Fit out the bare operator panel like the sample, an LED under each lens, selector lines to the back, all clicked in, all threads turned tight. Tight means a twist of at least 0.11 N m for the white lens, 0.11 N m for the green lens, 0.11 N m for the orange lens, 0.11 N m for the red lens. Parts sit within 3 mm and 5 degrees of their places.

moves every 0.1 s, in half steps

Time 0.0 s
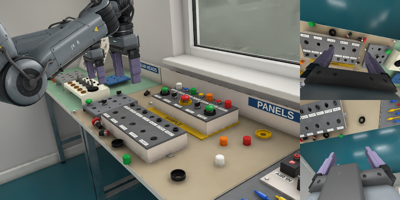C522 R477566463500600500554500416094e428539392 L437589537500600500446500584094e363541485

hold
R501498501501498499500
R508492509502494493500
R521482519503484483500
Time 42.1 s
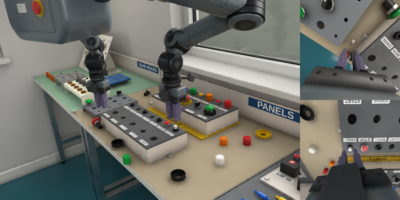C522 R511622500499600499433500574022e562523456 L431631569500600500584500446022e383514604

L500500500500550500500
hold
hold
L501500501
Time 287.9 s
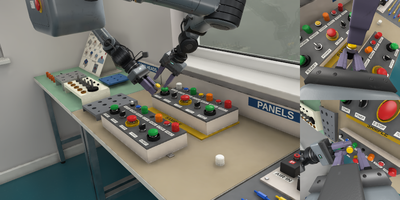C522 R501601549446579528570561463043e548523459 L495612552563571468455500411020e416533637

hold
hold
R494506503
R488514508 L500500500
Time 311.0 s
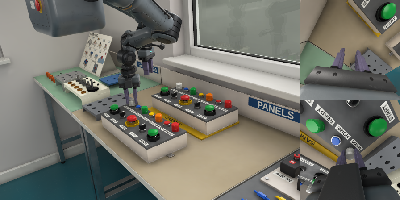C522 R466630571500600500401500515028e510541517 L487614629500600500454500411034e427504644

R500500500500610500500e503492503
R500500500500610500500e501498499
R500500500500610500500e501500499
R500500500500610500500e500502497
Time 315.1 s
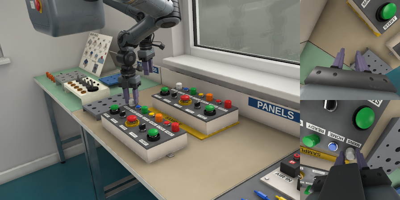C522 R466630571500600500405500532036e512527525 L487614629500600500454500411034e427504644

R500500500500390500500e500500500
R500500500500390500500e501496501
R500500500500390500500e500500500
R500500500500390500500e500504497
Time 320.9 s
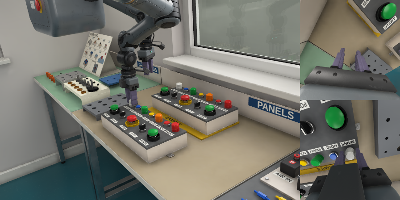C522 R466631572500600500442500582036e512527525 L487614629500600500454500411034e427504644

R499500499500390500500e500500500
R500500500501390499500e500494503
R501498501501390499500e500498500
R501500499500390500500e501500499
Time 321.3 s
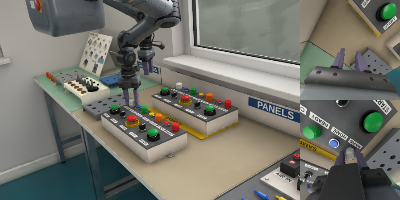C522 R466631572500600500401500511036e512527525 L487614629500600500454500411034e427504644

R499500499500390500500e500500500
R500500500500392500500e500504497
R500500500500392500500e500504497
R500500500500390500500e500500500
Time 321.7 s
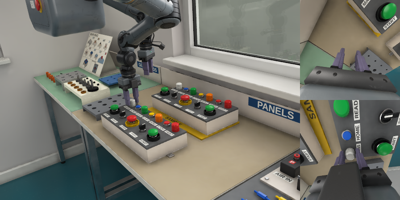C522 R466631571500600500424500435036e512528525 L487614629500600500454500411034e427504644

R500500500500392500486e500498503
R500500500500400500500e500496503
R500500500500414500500e500500500
R500500500500448500500
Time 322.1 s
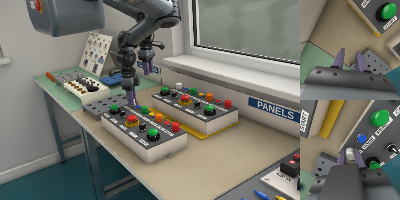C522 R466631572500600500479500402028e512527525 L487614629500600500454500411034e427504644

R500500500500490500500
R500500500500544500500
R500500500500588500494
R500502500500606500500
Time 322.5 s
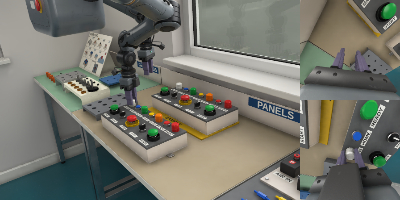C522 R466631572500600500445500416028e512530523 L487614629500600500454500411034e427504644

R500500500500610500500
R500500500500610500500
R500500500501610501500
R500500500501610501500
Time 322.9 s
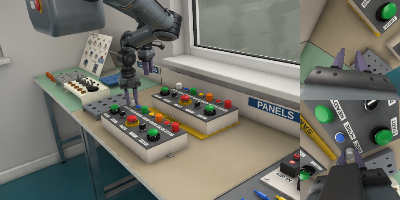C522 R466631571500600500401500485028e511538519 L487614629500600500454500411034e427504644

R500500500499608501500e493524484
R500500500499608501500e497506494
R500500500500610500500e500502497
R500500500500610500500e501500499
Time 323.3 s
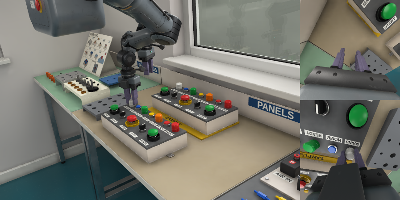C522 R466631571500600500422500563028e510541517 L487614629500600500454500411034e427504644

R500500500501610501500e502504496
R500500500501610501500e502504496
R501500499500610503500e503498500
R501500499501610501500e501502499
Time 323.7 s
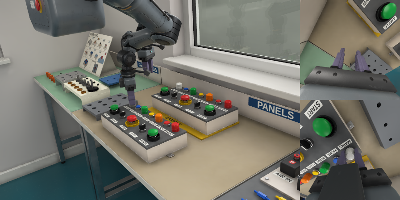C522 R466631572500600500494500600028e510541517 L487614629500600500454500411034e427504644

R501500499500610500500e500504497
R501500499500610500500e503498500
R501500499500610500500e501500499
R501500499500608500500e500502497
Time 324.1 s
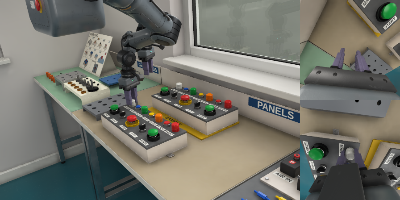C522 R466631572500600500570500571028e510541517 L487614629500600500454500411034e427504644

R501500499500610500500e501498501
R501500499500610500500e501500499
R501500499500610500500e500502497
R501500499500612500500e501498501
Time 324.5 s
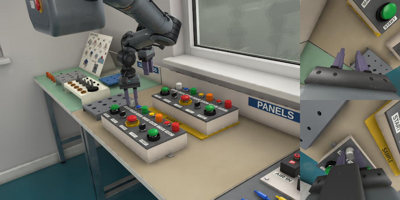C522 R466631571500600500600500497029e510541517 L487614629500600500454500411034e427504644

R500500500500612500500
R500500500500602500500e493518487
R501502501500588500504
R501502501500554500500
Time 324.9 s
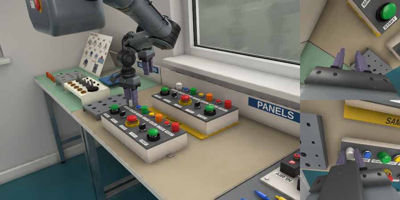C522 R466631572500600500575500434029e508544515 L487614629500600500454500411034e427504644

R501502499500520500500
hold
hold
hold
hold
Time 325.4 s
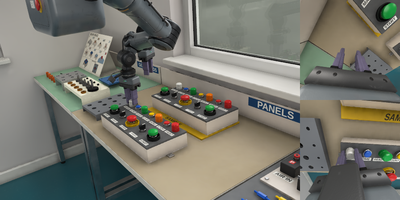C522 R466631572500600500573500432028e508545514 L487614629500600500454500411034e427504644

R501502499500500500510
R501500499
hold
hold
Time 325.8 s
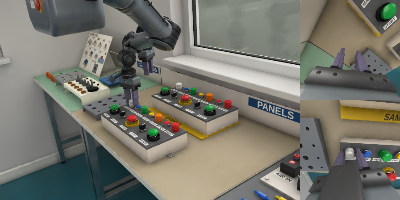C522 R467631571500600500573500431038e508545514 L487614629500600500454500411034e427504644

R499500501
hold
hold
R500500500500454500500
R500500500500408500500
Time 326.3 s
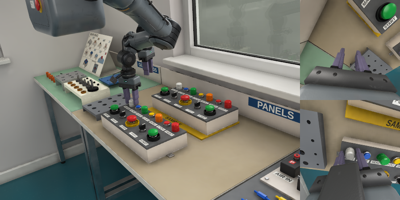C522 R466631571500600500582500442038e509544515 L487614629500600500454500411034e427504644

R500500500500392500500e514466520
R500500500500390500500
R500498500500390500500
R500498500500390500483
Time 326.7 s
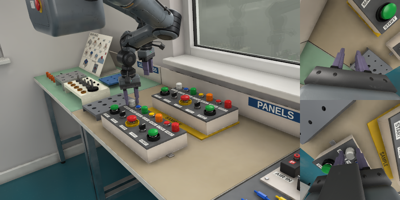C522 R466631571500600500598500521038e511537519 L487614629500600500454500411034e427504644

R500500500500390500500e507462521
R500500500500398500500
R500500500500438500500
R500500500500486500500
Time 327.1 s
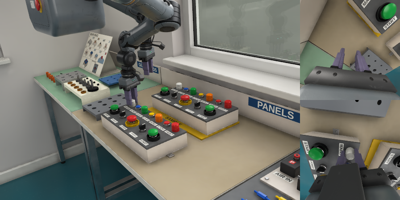C522 R466631571500600500562500578028e512530523 L487614629500600500454500411034e427504644

R500500500500544500500
R500500500500588500500
R500500500500608500492e498532480
R500500500500612500500
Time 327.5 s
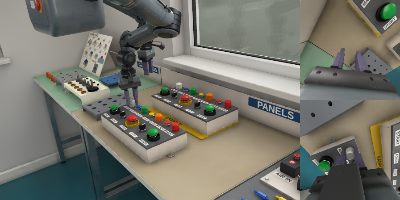C522 R466631571500600500593500536029e511535520 L487614629500600500454500411034e427504644

R500500500500612500500
R500500500500612500500
R501502501500614500500
R501502501500604500500e490526484
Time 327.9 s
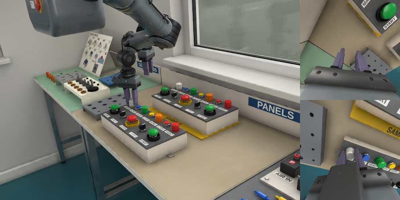C522 R466631572500600500585500447029e509543516 L487614629500600500454500411034e427504644

R501502499500566500500
R501502499500526500500
hold
hold
R501502499500502500510
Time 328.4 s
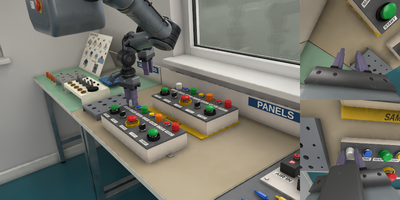C522 R466631571500600500573500432028e508545515 L487614629500600500454500411034e427504644

hold
hold
R500500500500500500500
hold
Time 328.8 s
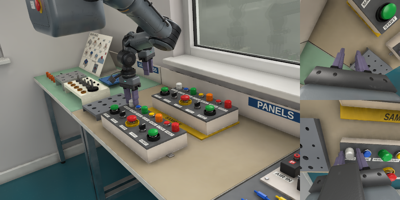C522 R467631571500600500573500431038e508545514 L487614629500600500454500411034e427504644

hold
R500500500
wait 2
R500484500500484500500 L500500500500500500540
R500468500500468500500e517470515 L500500500500500500540
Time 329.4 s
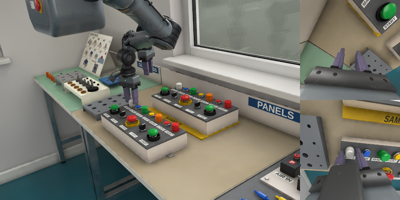C522 R466629571500600500578500438038e509544515 L487614629500600500454500411034e427504644

R501454501500464500500e525448526 L500500500500500500540
R501446499500464500540e529436528 L500500500500500500540
R509448486500464500540e538430519 L500500500500500500540
R520456469500464500540e546428508 L500500500500500500540
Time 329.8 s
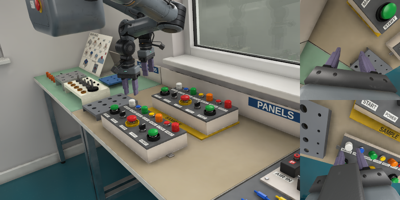C522 R468618570500600501592500461038e516531520 L487614629500600500454500411064e427504644

R534468448499464501540e558424494 L500500500500500500537
R543478432499464501540e563430479
R551486421500464500540e564432466
R557492412500464500533e563446451
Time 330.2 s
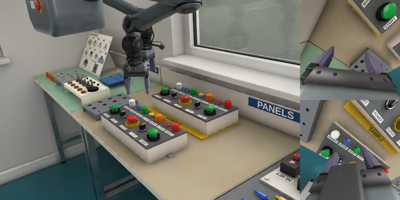C522 R478613554500600501599500488082e529515515 L487614629500600500454500411094e427504644

R557496409497464500500e562466435
R557500409499466501500e558482422
R559502411500478500500e557496407
R559500411e550496402
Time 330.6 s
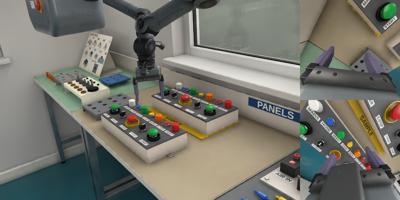C522 R491613534500600501600500509094e543511498 L487614629500600500454500411094e427504644

R557500409e543488401
R559500411e538484395
R559500411e534478388
R560500409
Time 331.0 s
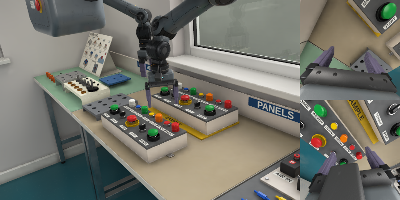C522 R504613514500600501600500508094e551507475 L487614629500600500454500411094e427504644

R559500411
R556502411e499496360
R557502412e485500354
R556500414e471500356
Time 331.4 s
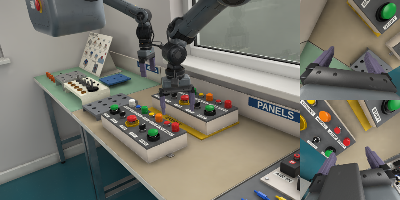C522 R516613495500600501600500508094e551505445 L487614629500600500454500411094e427504644

R553500419e463494375
R548502426
R538500441
R525500460
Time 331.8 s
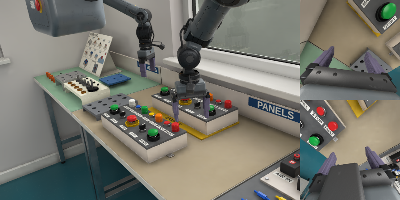C522 R525613480500600501600500508094e544503421 L487614629500600500454500411094e427504644

R513500479
hold
hold
hold
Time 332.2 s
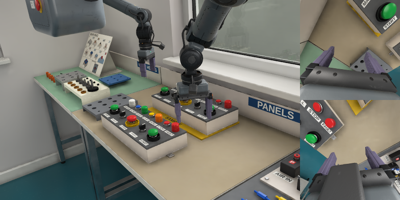C522 R527613478500600501600500508094e542502418 L487614629500600500454500411094e427504644

hold
hold
hold
hold
